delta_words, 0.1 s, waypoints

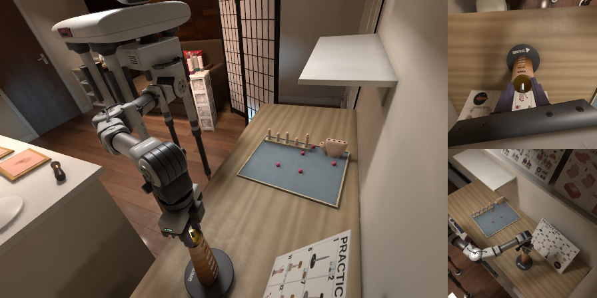R -138 447 271, 0 100 -2, 26 2 97, 34. Base. Camera 680, -8 60 80, 99 14 0

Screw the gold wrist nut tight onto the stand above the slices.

R right 1 up 1 away 1 cw 2 open 12 B501500500
